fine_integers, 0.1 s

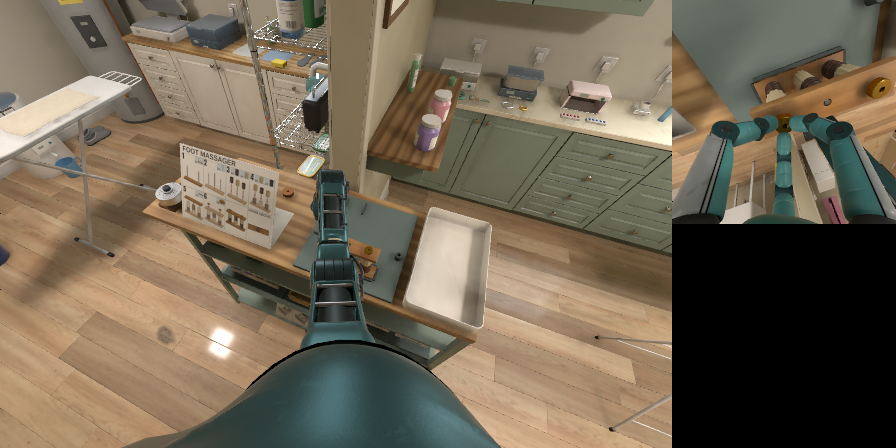R 610 89 170, -20 -9 -98, -88 -43 22, 15, tips 0 -17 151, 14 8 151, -12 7 150. Base. Camera 106 9 888, 60 7 -79, 12 -99 0
61044,8927,17040,25063,-15591,-1751,1479,0,-1700,15125,1439,831,15096,-1166,673,15049,0,0,0

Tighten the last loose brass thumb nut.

61101,8870,18527,26826,-12167,-1276,3628,0,-2700,15225,2339,1331,15296,-2466,1373,15249,0,0,2
